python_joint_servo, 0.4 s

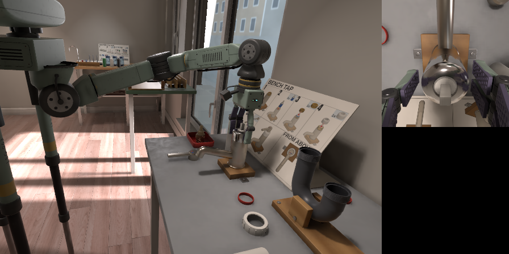R joints -26 105 82 73 77 102 120, 803 -129 134, 0 0 -100, -16 99 0, 68. Torso joints 600. Base. Camera 546 -754 402, 14 92 -37, 99 -13 7
arm.servo_j([-0.447, 1.840, 1.435, 1.282, 1.346, 1.777, 2.102])
arm.gripper.move(0.068)
torso.move(0.600)
base.move(0.000, 0.000, 0.000)

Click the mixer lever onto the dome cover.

arm.servo_j([-0.438, 1.860, 1.423, 1.257, 1.335, 1.798, 2.111])
